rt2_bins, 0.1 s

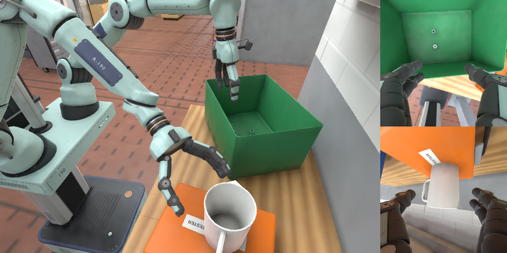R 716 -267 200, 69 -54 -49, 62 79 0, 132, tips 0 -78 177, 15 76 178, -15 76 178. L 766 109 271, 16 -3 -99, 32 -94 8, 97, tips 0 60 177, 15 -59 178, -15 -59 178. Camera 739 -551 627, -14 76 -63, 99 17 -1

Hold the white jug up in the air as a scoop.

0 128 128 128 128 128 128 33 128 128 128 128 128 128 128 128 128 128 128 128 128 128 128 93 128 128 128 128 128 128 128 128 128
